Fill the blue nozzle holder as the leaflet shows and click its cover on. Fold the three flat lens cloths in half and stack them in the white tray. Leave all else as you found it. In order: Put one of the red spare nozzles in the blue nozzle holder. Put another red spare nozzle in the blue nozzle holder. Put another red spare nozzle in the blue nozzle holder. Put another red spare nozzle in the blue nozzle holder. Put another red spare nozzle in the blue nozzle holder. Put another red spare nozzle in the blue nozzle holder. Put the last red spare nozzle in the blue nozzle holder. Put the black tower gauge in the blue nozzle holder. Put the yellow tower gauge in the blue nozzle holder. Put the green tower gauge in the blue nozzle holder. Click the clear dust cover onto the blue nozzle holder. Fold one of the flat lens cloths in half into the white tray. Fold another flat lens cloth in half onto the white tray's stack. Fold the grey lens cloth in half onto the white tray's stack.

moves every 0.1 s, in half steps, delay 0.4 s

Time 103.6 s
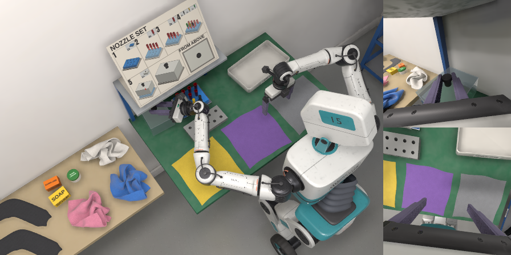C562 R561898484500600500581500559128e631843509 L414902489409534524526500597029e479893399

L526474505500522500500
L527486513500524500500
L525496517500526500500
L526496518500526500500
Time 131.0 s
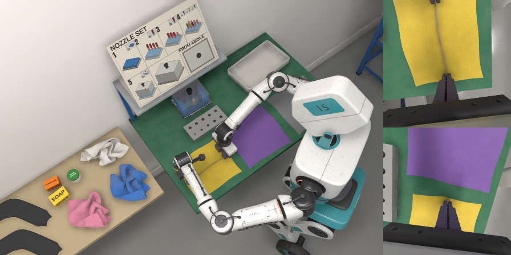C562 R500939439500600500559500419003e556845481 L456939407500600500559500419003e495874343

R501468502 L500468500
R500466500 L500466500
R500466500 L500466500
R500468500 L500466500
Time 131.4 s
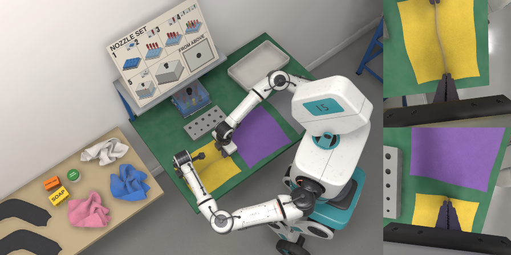C562 R500933439500600500559500419003e557842481 L456933407500600500559500419003e495872343

R500468500 L500468500e496480506
R502466499 L498466501e496476506
R500466500 L500466500
R500466500 L499468498
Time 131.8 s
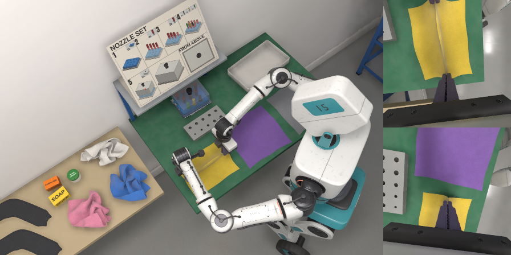C562 R500926439500600500559500419003e559838482 L456926407500600500559500419003e494869343

R500466500 L499468498
R500468500 L500468500
R500468500e505482496 L500466500
R500468500e505480496 L500466500
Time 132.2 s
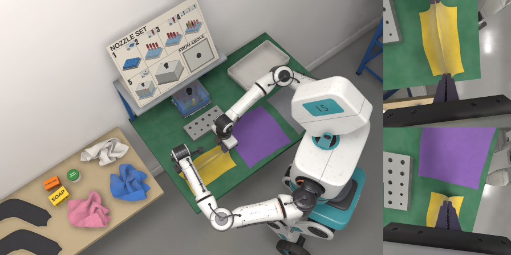C562 R500919439500600500559500419003e560836482 L456919407500600500559500419003e494866344

R500468500 L500466500
R500468500 L500468500
R501466502 L500468500
R500468500 L500468500
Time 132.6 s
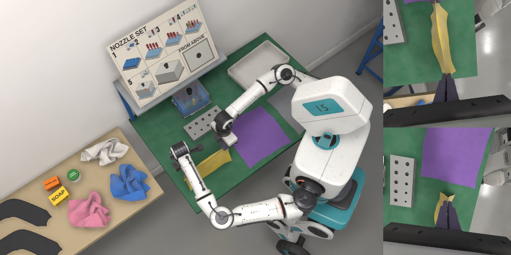C562 R500911439500600500559500419003e561832481 L456911407500600500559500419003e494861345

R500472500 L500472500e502474504
R500478500 L500478500e503476501
R500484500 L500482500
R500492500
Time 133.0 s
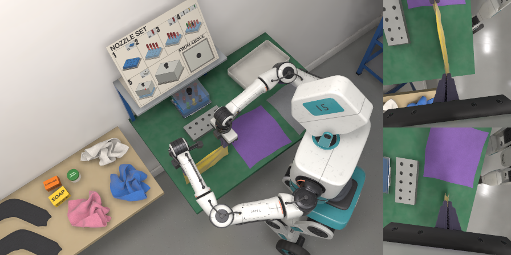C562 R500904439500600500559500419003e562829480 L456904407500600500559500419003e494858346

hold
R500500500
hold
hold
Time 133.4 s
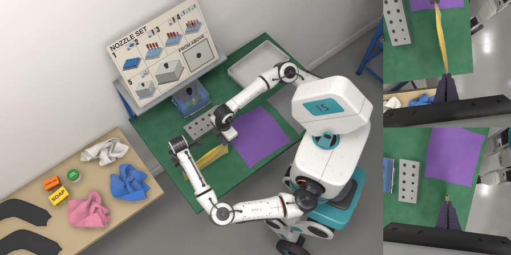C562 R500900439500600500559500419003e563828480 L456900407500600500559500419003e494855346

hold
hold
hold
hold
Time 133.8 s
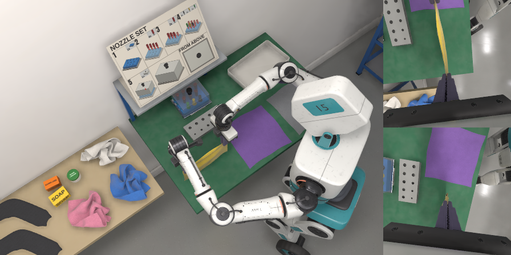C562 R500900439500600500559500419003e563828480 L456900407500600500559500419003e494855346

hold
hold
hold
hold
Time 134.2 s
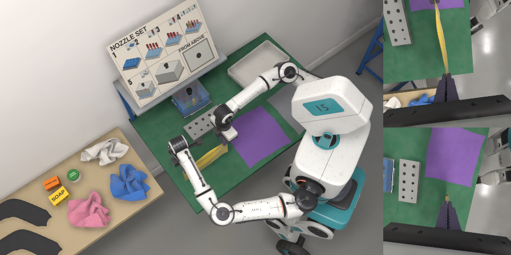C562 R500900439500600500559500419003e563828480 L456900407500600500559500419003e494855346

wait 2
R504500509500498500500 L505500506500498500500
R509498522503496501500 L513498514503496501500
R516498537504494503500 L524498526504494503500
R521498548504492505500 L531498536504492505500
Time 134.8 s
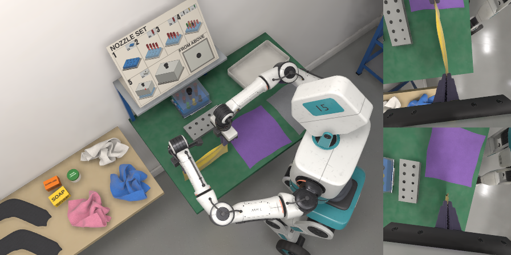C562 R500900439500600500559500419003e563828480 L456900407500600500559500419003e494855346

R527498560506490504500 L538498546506490504500
R532496569506488504500 L545496551507488505500
R532496574509486505500e544476554 L549496554507486505500
R532496574509486505500e548476552 L550496556507486505500
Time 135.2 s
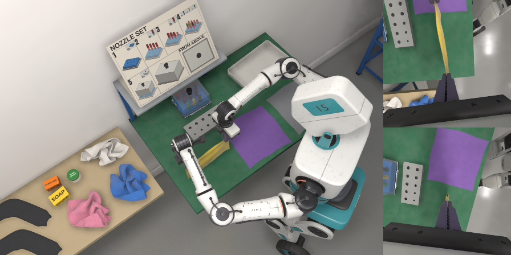C562 R503900446497600502562504422003e567825487 L461900412497600502562503422003e494856347

R533496573507488505500 L549496554507488505500
R531496572507488505500 L547496555508488507500
R531496572508488507500 L548496557508488507500e500490527
R531496572508486507500 L550498556507486505500
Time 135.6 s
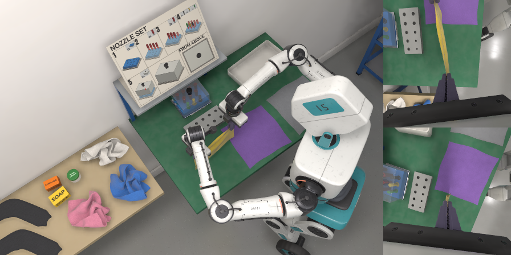C562 R510899462493599507569510429003e576820499 L471899424493599507569510429003e494856350

R533498571507486505500 L550496556507486505500
R530498570507488505500 L549496554506488508500
R526498563505490506500e555500540 L543498548506490508500
R523498551504490505500e549500532 L535498541504490505500
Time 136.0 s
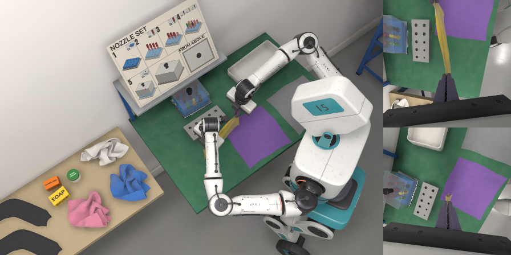C562 R517899477486598512575518436003e588819511 L482899436486598511575518436003e493854357

R516496537504494503500 L526498530504494503500
R511498526503496501500 L517498521502496504500
R506500513503498501500 L509500509
L504500503
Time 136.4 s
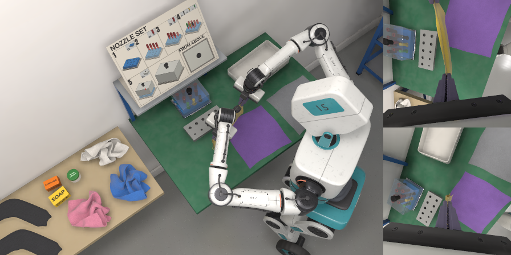C562 R522898490481597513579524443003e597820518 L491898446481597514579524443003e494853364

hold
hold
hold
B500500495
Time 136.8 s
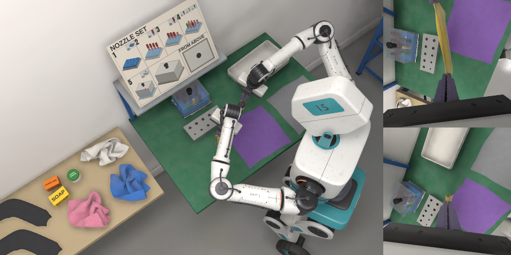C562 R524898494479597515580526446003e603820522 L494898450478597514580526445003e494852369

B500500485
B500500472
R502500504 L501500502 B500500459
B500500448
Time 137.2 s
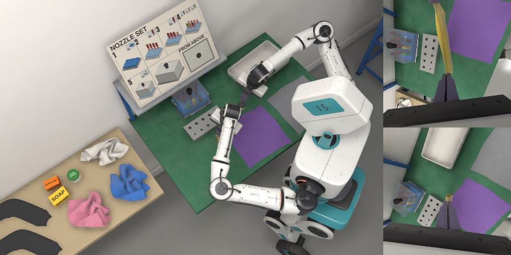C562 R525898494479597515580526445003e603820521 L494898450479597514579526445003e494852369

L501500502 B500500439
B500500432
L501500502 B500500427
B500500425
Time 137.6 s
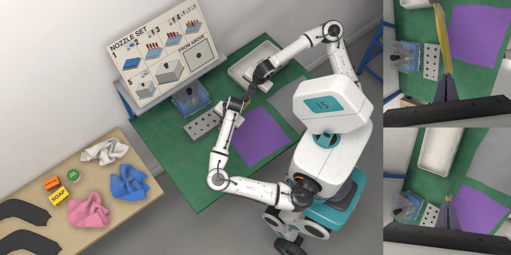C562 R534898502481597517574526438003e612820522 L499898461480597516574526438003e492852378

B500500426
B500500429
B500500435
B500500443
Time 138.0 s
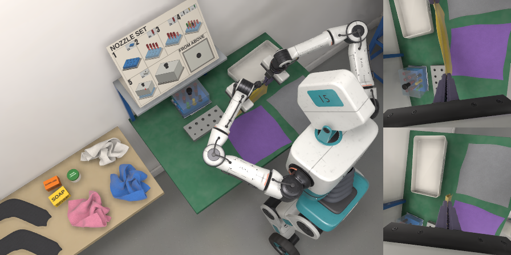C562 R556898517484597520560526424003e636820519 L514898483484597520559526424003e489852403

L498500499 B500500454
B500500465
B500500478
R498500499 L498500499501500498500
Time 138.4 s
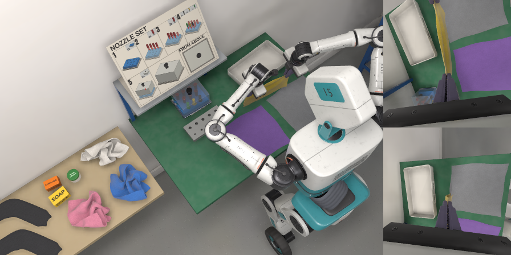C562 R580898526489597523542526413003e660820511 L532898502488597523542526413003e492852429

L496500498
hold
hold
hold
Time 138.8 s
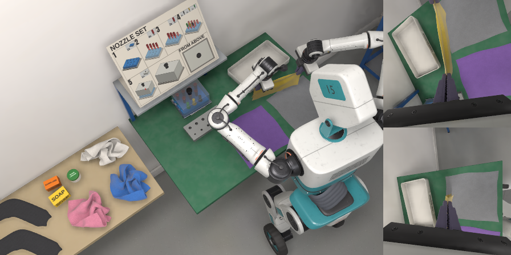C562 R592898528491597524534526410003e671820505 L541898509491597524534526410003e495852442

hold
hold
R500500500
hold
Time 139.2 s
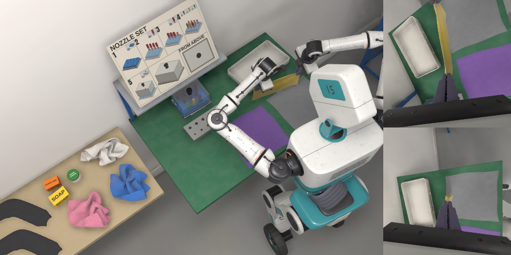C562 R591898528491597524534526410003e671820505 L541898508491597524534526410003e494852442

hold
hold
hold
hold
R500500509502498501500 L500500504502498501500
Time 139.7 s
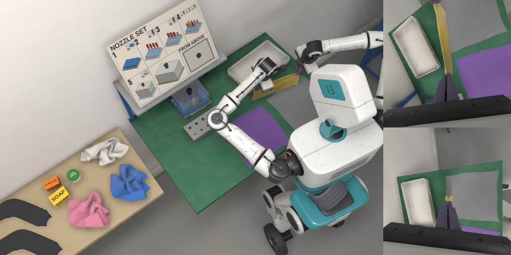C562 R591898528491597524534526410003e671820505 L541898508491597524534526410003e494852442

R498498517504496502500 L500500512502496501500
R497500530504494502500 L501500519504494502500
R493500542505490503500 L500498525505490503500
R492498552507488504500 L500498532507488504500
R492496560509486505500 L503498536509486505500
R490498563509486505500 L504498539511486506500
R489498565509486505500 L503498540511486506500
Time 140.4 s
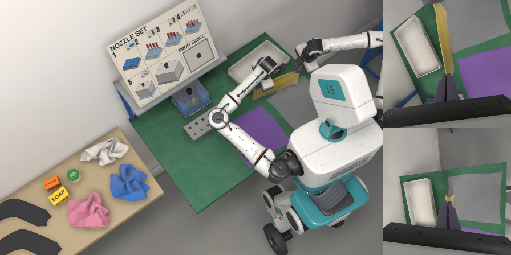C562 R591898531490596526537528411003e671821506 L541898511490596525537527411003e496852443

R489498565511486506500e501512507 L503498540509486505500
R489498562511486506500 L504498539509486505500
R489498562511484506500 L504496539509484505500
R488498564509484505500 L503496540509484505500
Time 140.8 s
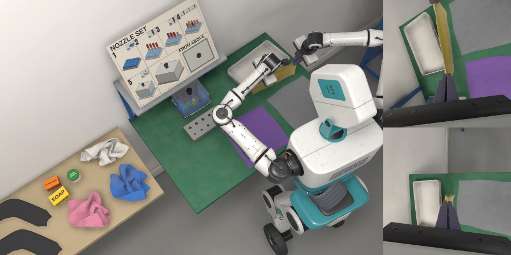C562 R588897545483594530545534418003e672826509 L542897519483594530545535418003e501851448

R485498560508488507500 L500498541508488507500
R480498557510490508500 L493500542510490508500
R473498554510494508500 L480500544510494508500
R466500550510498508500 L468502546510498508500
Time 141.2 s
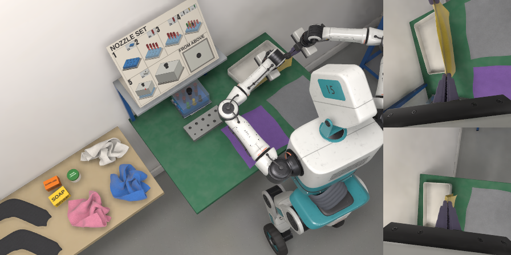C562 R586897559476591534553541426003e672830511 L542897528476591533553541426003e508850453

R461502547511500506500 L461502547510500508500
R461502547511500506500 L461502547510500508500e505500503
R461502547510500508500 L461502547509500505500e505500503
R461500547509500509500 L461500547509500505500
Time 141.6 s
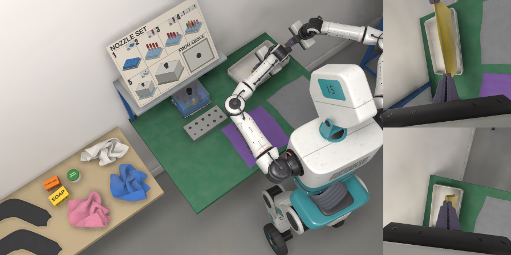C562 R582897570470588536556547431003e670833513 L541897536470588536556547432003e512850456

R461502547510500508500 L462502548510500508500
R462502548510500508500e456514505 L462502548510500508500
R463504546510500508500 L461504545510500508500
R465508542508500507500 L466508541510502508500
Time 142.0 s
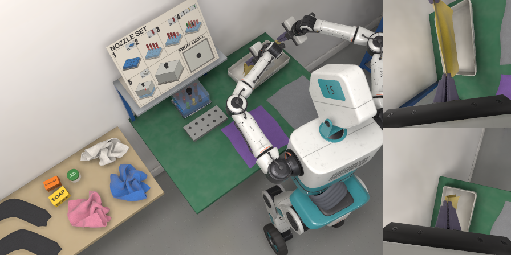C562 R574897581466584542553554435003e661837515 L532897547466584541553554435003e514850457

R473518533507500504500 L475520532
R484526521505500503500 L484528521505500503500
R491526511505500503500 L491526511
R496520507 L494518506
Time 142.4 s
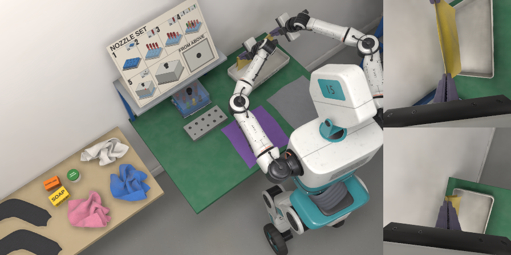C562 R565898591462580547550560438003e652841516 L524898557462580546551560438003e517852459

R498510504 L496508503502500501500
L500504500
hold
hold
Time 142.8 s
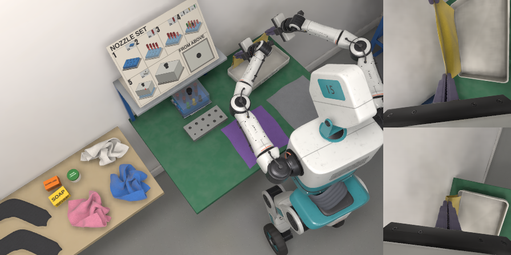C562 R561903596459577550549564441003e647846517 L519903562460577549549564440003e518856460

L500500500
hold
hold
hold
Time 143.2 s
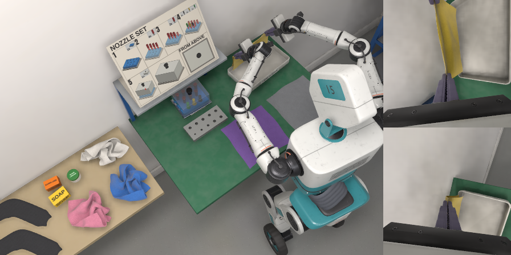C562 R561904596459577550549564441003e647847517 L519904562459576550548564441003e517856460

R500500500
hold
hold
hold
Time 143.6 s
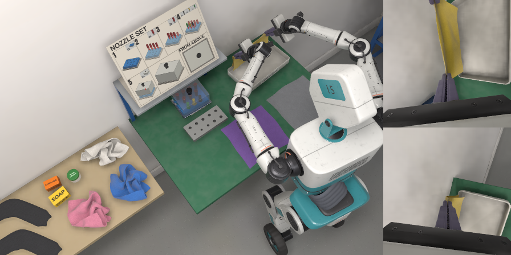C562 R561904596459577550549564441003e647847517 L519904562459577550549564441003e517856460

hold
hold
R499506502 L498506504
R495514504 L495514504
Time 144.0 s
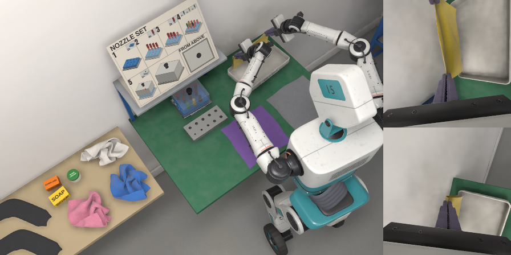C562 R561904596459577550549564441003e647847517 L519904562459577550549564441003e517856460

R494520506 L495520504
R495520504 L495520504
R499518502500500500500 L499520502498500499500
R501520498496500498500 L503520499496500498500
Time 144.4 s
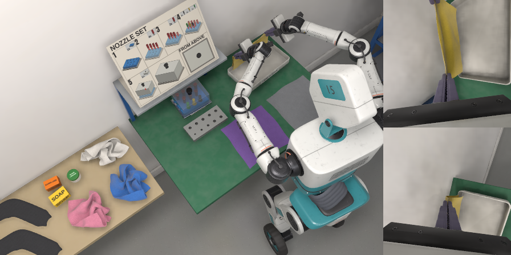C562 R561905597459577550549564441003e647847517 L519905563459577550549564441003e517857460

R507520492 L507518492496500498500
R512518486496500498500 L510516485496500498500
R518514480497500496500 L516514479497500496500
R520514477496500495500 L520514477496500495500e489494494
